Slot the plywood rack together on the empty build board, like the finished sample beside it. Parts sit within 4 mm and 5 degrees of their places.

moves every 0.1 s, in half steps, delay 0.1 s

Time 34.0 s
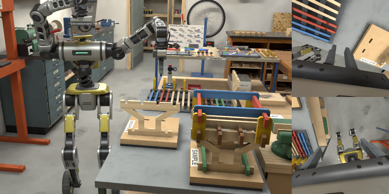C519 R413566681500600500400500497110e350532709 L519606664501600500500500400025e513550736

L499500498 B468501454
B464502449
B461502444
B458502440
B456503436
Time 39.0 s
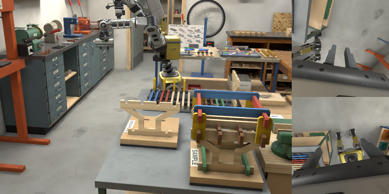C519 R450566851500600500496500600110e477532915 L435606744500600499400500498025e507550751

hold
hold
B500500501
B496500509
B489500524
B481499541
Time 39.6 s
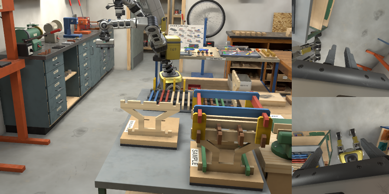C519 R451566850500600500494500600110e477532914 L438606743500600499400500496025e509550751

R506498498 L506498498 B475499555
L506498498 B472498563
R502500499 B471498566
B471498564
B474499557
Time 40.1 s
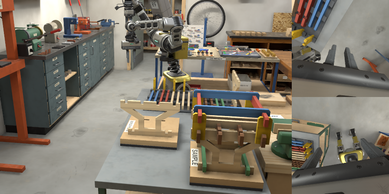C519 R471566834500600500472500596110e482532903 L483606727500600499403500474025e546550750

B480499546
L496502501 B487500531
B495500514
R496500501 L493500501 B504500510
L496500501 B513500522
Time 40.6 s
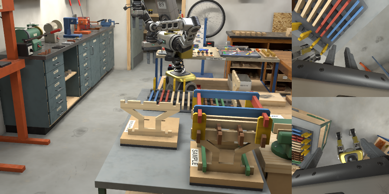C519 R484566826500600500459500591110e485532895 L508606722500600499408500462025e573550754

B522501540
R502502496 L503502495 B529501554
L502502496 B533502562
B534502565
B532502562
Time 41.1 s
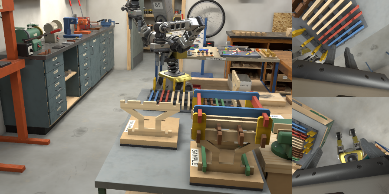C519 R480566808500600500444500583110e472532879 L523606709500600499416500446025e580550752

B527501553
B520501539
B511501522
hold
R500498503 L498498501
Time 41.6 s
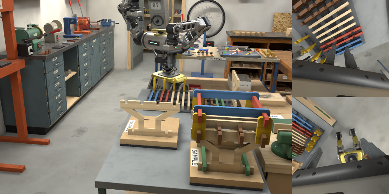C519 R481566791500600500432500574110e461532857 L538606700500600500425500434025e589550752

hold
hold
L500502500
hold
hold
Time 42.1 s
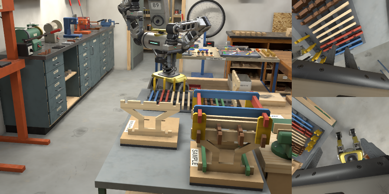C519 R481566792500600500432500574110e461532858 L538606700500600500425500434025e589550752

hold
L530500498500508500508
L561502495500516500500
L585502495500522500500
L597502493500526500500
L603502493502528499500
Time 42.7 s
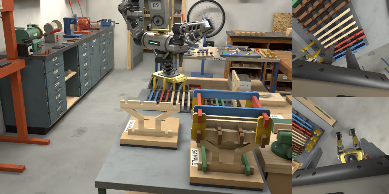C519 R481566792500600500432500574110e461532858 L549606699500600499418500442033e598554753

L604504492502528499500
L604504492500528500500e552540521
L605502493502528499500
L605502493500526497500
L605502493500526497500
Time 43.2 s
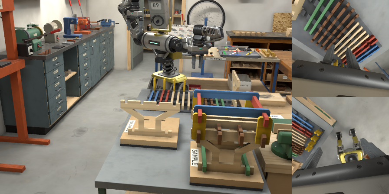C519 R481566792500600500432500574110e461532858 L577607697499600500406499466033e613566758

L605502493502528499500
L607500492502528499500
L607502492499528498500
L605502493499526498500
L605502493500526497500
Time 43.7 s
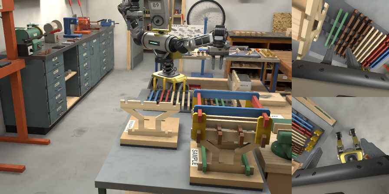C519 R481566792500600500432500574110e461532858 L608608694499600500400499494033e620570764

L603502493500526497500
L584502493500522500500
L563500496500516500500
L534498497500510497500
hold
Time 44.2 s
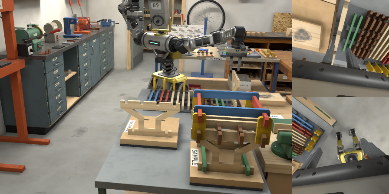C519 R481566792500600500432500574110e461532858 L630608693499600500401499514033e619571761

hold
hold
L500522500500498500492
L502542499
L502546499
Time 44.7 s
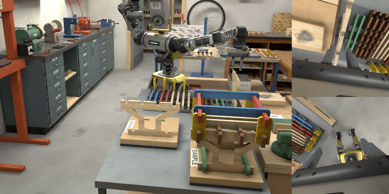C519 R481566792500600500432500574110e461532858 L631611693501600500401500514024e620573762

L502540499498500501500
L500536500
L501532502
L501518502
hold
